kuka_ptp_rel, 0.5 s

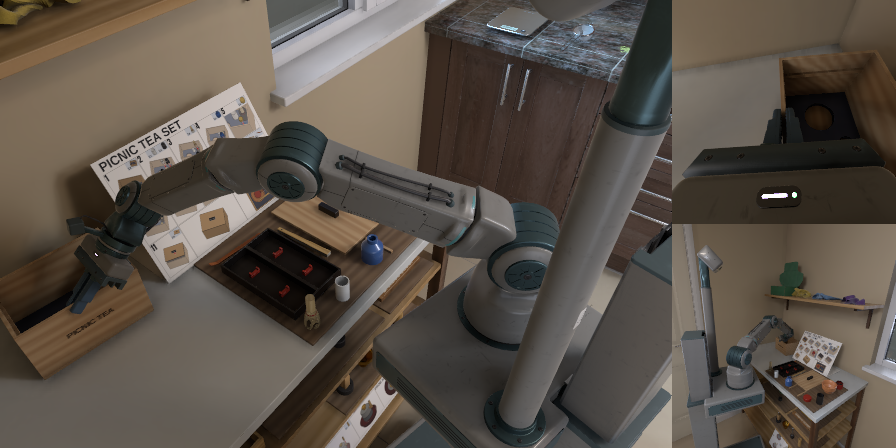R joints -43 64 -10 59 76 50 76, 574 590 128, -7 78 -62, 99 10 2, 6. Torso joints 597. Base. Camera -226 583 892, 59 -44 -68, -62 -78 -3

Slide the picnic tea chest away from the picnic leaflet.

PTP_REL {A1 -0.84, A2 -10.96, A3 5.65, A4 22.90, A5 7.75, A6 -7.99, A7 -14.48}
GRIP(0.0)
